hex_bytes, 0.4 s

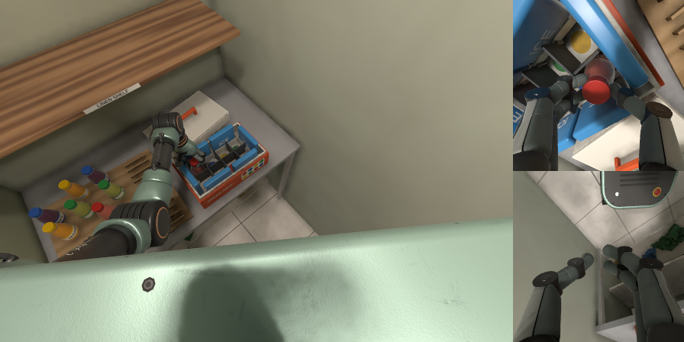R 224 832 92, -2 99 15, -99 0 -10, 12, tips 0 -15 146, 12 14 147, -12 14 147. L -247 761 414, 7 100 0, -99 7 9, 25, tips 0 21 144, 12 -21 146, -12 -22 146. Base. Camera 1668, 0 90 44, 100 0 0

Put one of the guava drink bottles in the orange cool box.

800800800800800800E828008008008008008008008008007FF7FA78F800800800BB680091184E800715846800709845800800800
